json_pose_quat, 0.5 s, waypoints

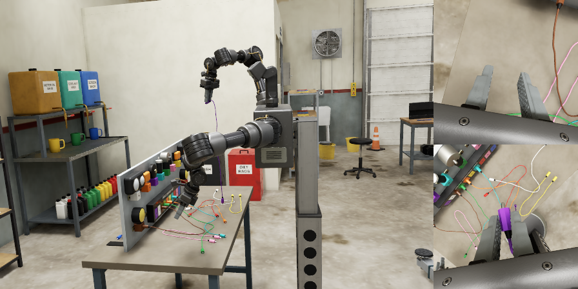R 416 -245 1460, 20 -15 -97, -59 -81 0, 15. L 478 319 984, 50 0 -87, 0 -100 0, 33. Base. Camera 23 1906 1584, 16 -97 -17, -99 -15 -5
{"right": {"position": [0.416, -0.245, 1.460], "rotation": [0.040, 0.943, -0.308, 0.121], "gripper": 0.015}, "left": {"position": [0.478, 0.319, 0.984], "rotation": [0.000, 0.966, 0.000, 0.258], "gripper": 0.033}, "base": [0.000, 0.000, 0.000]}

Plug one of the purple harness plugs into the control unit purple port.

{"right": {"gripper": 0.008}}
